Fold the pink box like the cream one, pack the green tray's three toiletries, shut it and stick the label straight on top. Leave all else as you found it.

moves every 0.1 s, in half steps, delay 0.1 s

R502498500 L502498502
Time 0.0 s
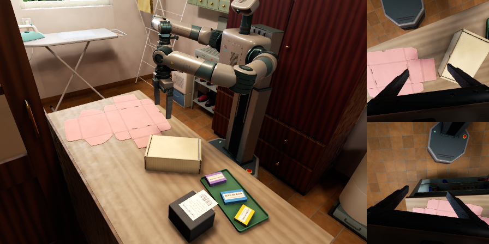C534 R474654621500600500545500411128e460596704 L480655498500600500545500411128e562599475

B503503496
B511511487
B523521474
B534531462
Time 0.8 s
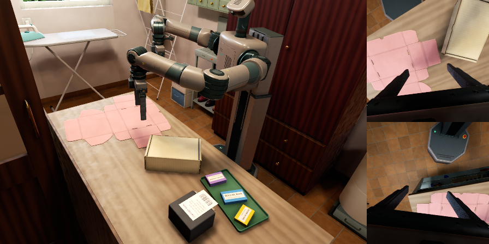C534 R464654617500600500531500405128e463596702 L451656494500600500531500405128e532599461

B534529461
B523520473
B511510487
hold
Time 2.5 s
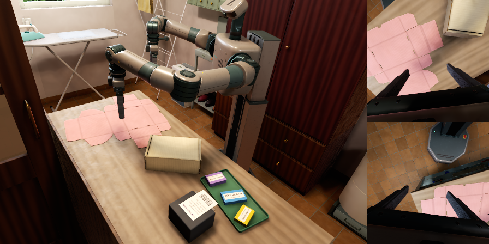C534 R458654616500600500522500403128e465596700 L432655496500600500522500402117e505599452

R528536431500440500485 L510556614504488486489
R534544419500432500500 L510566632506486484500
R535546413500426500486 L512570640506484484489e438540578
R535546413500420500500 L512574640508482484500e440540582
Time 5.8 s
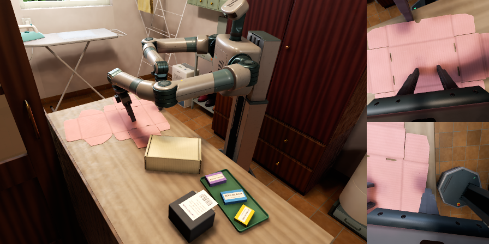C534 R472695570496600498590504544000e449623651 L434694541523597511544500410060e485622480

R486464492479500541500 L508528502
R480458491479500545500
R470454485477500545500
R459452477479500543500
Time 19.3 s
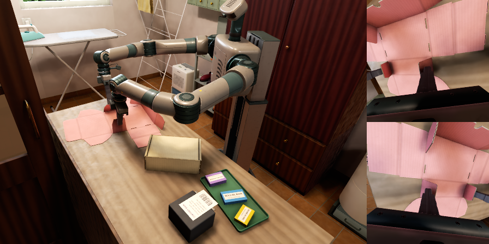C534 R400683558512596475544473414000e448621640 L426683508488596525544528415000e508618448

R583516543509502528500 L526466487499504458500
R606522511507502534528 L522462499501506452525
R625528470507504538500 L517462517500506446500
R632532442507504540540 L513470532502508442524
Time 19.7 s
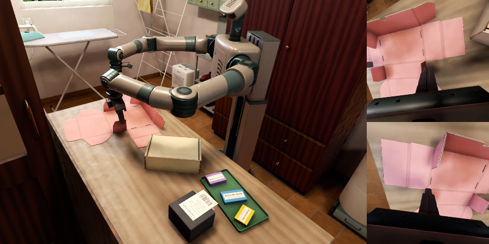C534 R410684567496598481546484412000e449620657 L430677503508597524547518413016e503614453

R616540436507504534516 L507480540502508442500
R586548447507502528500 L503490540502508448500
R551552470 L503496530501504462500
R526552487502500508500 L505498520499502478500
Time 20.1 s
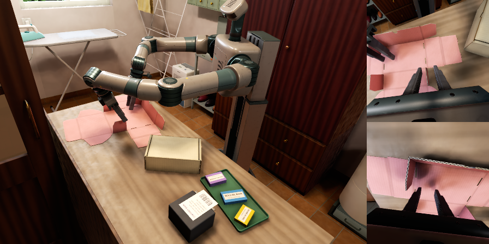C534 R429690559476596485546498411044e449622654 L431673508539589525546505412040e489614472

R512538496
R506522500
hold
hold
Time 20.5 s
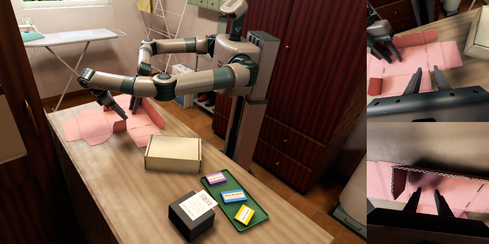C534 R431694557471595486546500411044e449625651 L432673511547585525546500411040e484614480

hold
hold
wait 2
L500498498
hold
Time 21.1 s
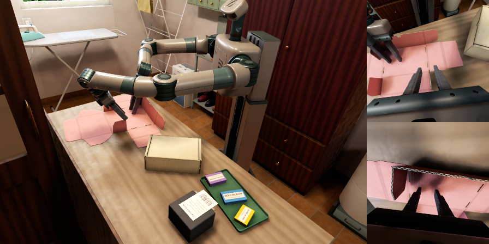C534 R431694557472595486546500411044e449625651 L431673510547585524546500411040e484615481

hold
hold
L500528502500500500496e496510512
L500558502
L502584504500502500500
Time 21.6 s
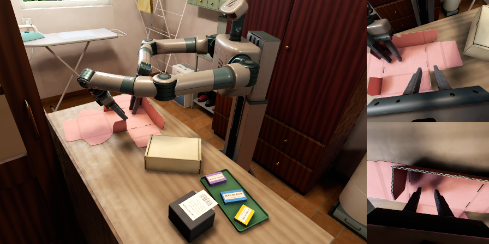C534 R431694557472595486546500411044e449625651 L431674510547585524546500411036e484615481

L502588502
L502566502
L502540500
hold
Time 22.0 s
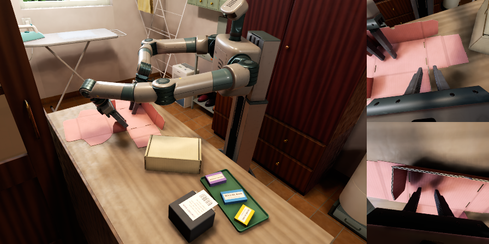C534 R431694557472595486546500411044e449625651 L431687510548585524545500411036e483621483

hold
hold
L502500500500500500464
hold
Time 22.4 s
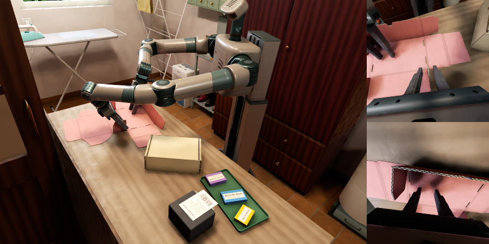C534 R431694557472595486546500411044e449625651 L431689511547585524545500411036e484622483

hold
hold
hold
hold
L504500502492500512500
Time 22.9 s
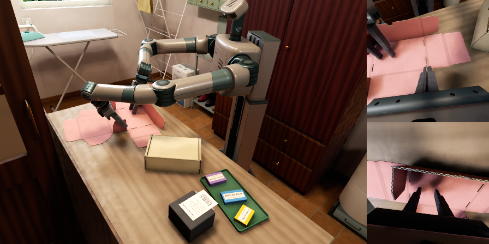C534 R431694557472595486546500411044e449625651 L431689511547585524545500411002e484622483

L506498502487500526500
L510498504479500541500e549470402
L512500504477500549500e555464400
L514500504474500553500
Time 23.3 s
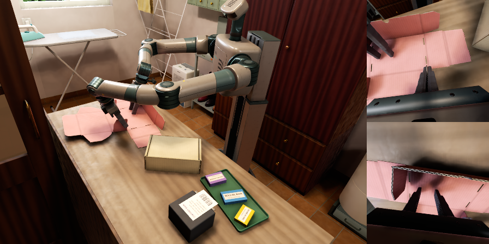C534 R431694557472595486546500411044e449625651 L432689511535592518545500411002e488620474

L516502506470500559500
L516504506466500567500
L518508505462500575500
L518510505458502581500
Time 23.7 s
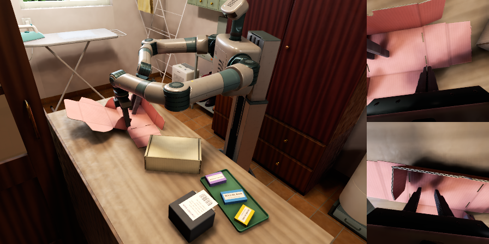C534 R431694557472595485546500411044e449625651 L434689512503600501546499411002e497614460

L518514507459502583500
Re502514500 L518516507458502581500e506518494
L516516508462502575500e490536512
L514516508466502569500e479550529
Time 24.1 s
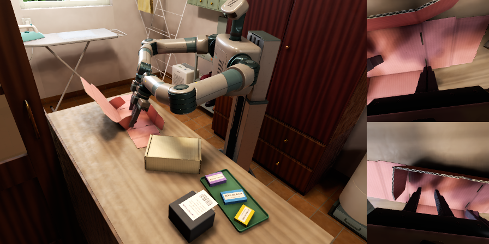C534 R431694556472595485546500411044e449625651 L437690513458588478546500411002e503613454

Re500508500 L510514508470500559500e475556533
L508512506475500547500e475552535
L504512506485500532500
L502518504
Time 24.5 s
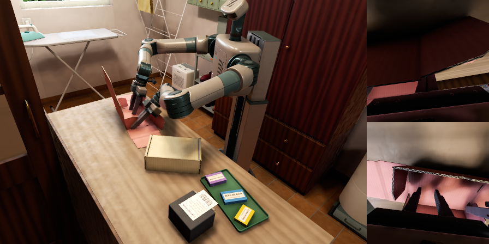C534 R431694556472595485546500411044e449625651 L439693514432565465546500411002e499621458

L502518504
hold
hold
L502518504500500500500
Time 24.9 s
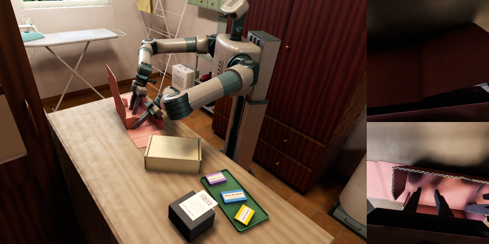C534 R431694556471595485546500411044e449624651 L439693514429560464546500411002e498625460

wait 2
R504496506
R504464506502500496496
R502414506502500494500
R494368512504500494489
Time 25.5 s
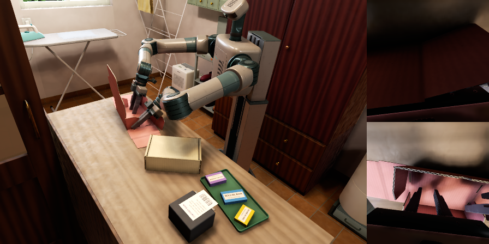C534 R432693557473595486546500411040e449624651 L439693514429560463545500411002e498625460

R477364543506500490500e499414528 Le500512502
R456388579508500486489
R438428616507500482500
R424462638507500480490
